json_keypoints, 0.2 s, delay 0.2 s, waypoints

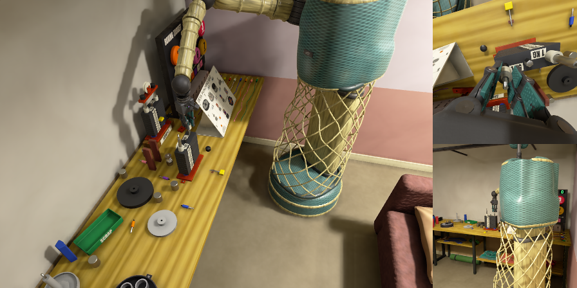R 841 -161 274, 0 1 -100, 99 17 0, 22. Base. Camera 1274 907 1194, -35 -64 -69, -84 54 -7
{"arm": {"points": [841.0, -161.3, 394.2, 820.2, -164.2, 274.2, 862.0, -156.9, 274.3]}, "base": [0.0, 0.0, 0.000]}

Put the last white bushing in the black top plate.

{"arm": {"points": [842.1, -160.1, 350.9, 831.7, -162.0, 230.9, 851.8, -158.5, 230.9]}}
